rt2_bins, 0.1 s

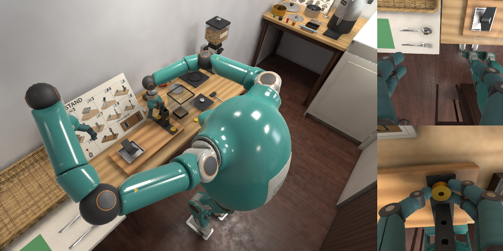R 473 23 61, -16 -1 -99, 0 -100 1, 23, tips 0 -20 145, 12 20 146, -12 20 146. L 332 483 405, -1 -1 -100, 0 -100 1, 108, tips 0 63 146, 12 -62 147, -12 -62 147. Base. Camera -196 552 1059, 40 -48 -79, -73 -68 4

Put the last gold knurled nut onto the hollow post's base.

0 128 128 135 129 128 133 197 128 126 128 128 129 128 128 129 128 127 115 111 129 131 127 68 128 127 128 128 131 128 128 131 128 128 128 128
